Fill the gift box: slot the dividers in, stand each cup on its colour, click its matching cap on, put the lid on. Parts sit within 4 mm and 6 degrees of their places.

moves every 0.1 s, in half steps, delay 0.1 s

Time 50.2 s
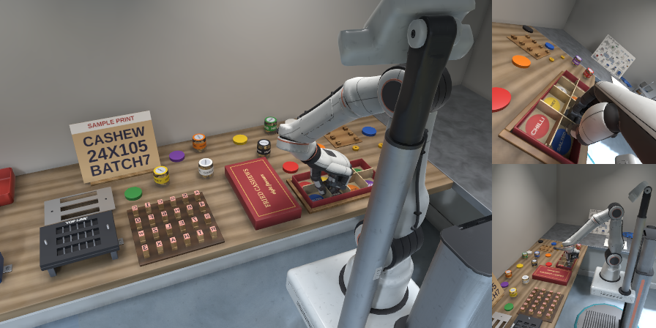C538 R565719502505600503593494537000t522556676i533576678m510576677r486561580l469559572e576588420

Rt500498500i500502500m500502500
R502496499t500495500i500505500m500507500r500499502l500499502
R502492499t500494500i500505500r500498506l500500504
R502478499t500496500i500504500r500498505l500499505
R500464500i500502500r500498509l501497508
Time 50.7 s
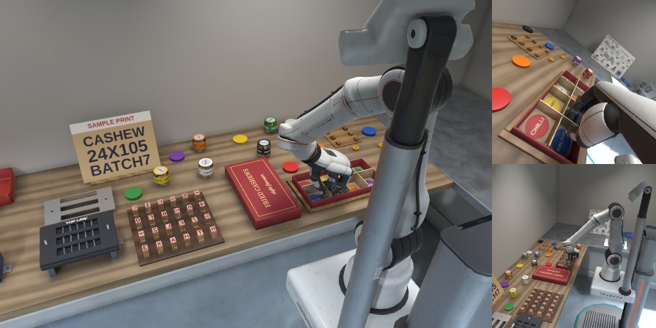C538 R565719502505600503593494537010t522551676i533582678m510583677r486559582l469559574e577588420

R500452500
R502452499i500501500r500499506l501499503
R501470497r500500503l501500502
Rr500500502l501500502
hold
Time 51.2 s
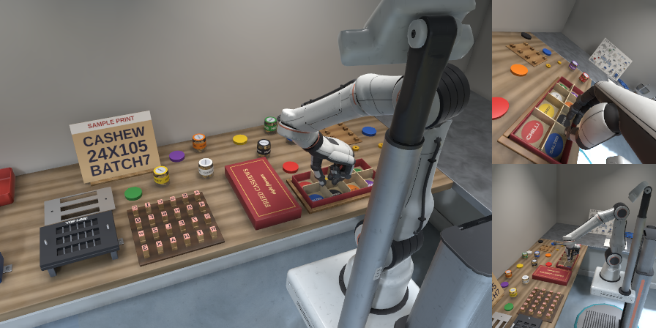C538 R565708502505600504593494537013t522549676i533584678m510584677r486557592l469556582e581588413

Rr500500501
hold
Rt499493502i500510503m499496497
Rt499474504i498531505m498482480
Rt500456503i495548502m498476453
